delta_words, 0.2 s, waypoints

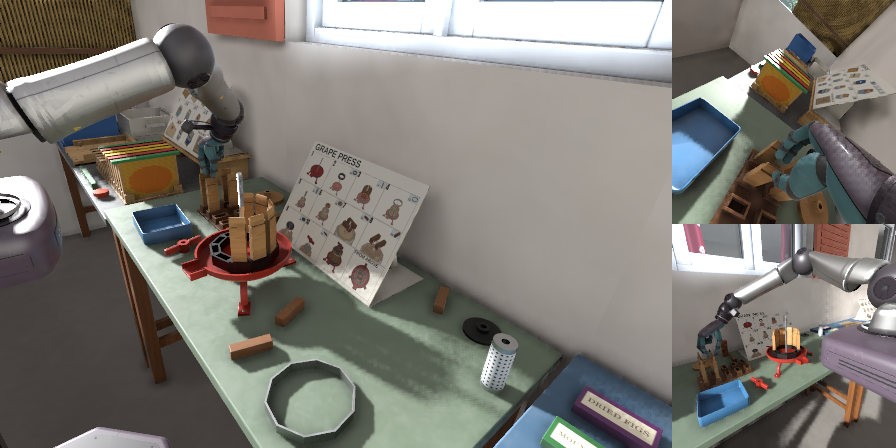R -357 413 1108, -4 100 4, -64 -5 77, 17, tips 15 31 124, 23 63 125, 7 63 125, -10 41 65, -21 39 60. Base. Camera 569, 2 46 89, 100 -5 0

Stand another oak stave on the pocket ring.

R down 16 near 2 tipaway 0 open 1t500499500i500500500m500500500r500500499l500500500 B500500500
